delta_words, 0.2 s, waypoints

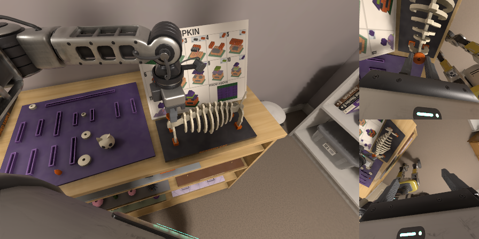R 319 -47 119, 0 100 0, 96 0 -29, 110. L -24 362 294, 1 100 0, 29 0 -96, 30. Base. Head 17 53. Camera 507, 0 80 60, 100 0 0

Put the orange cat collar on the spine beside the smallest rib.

R right 0 L down 10 tipleft 1 close 30 B500500500
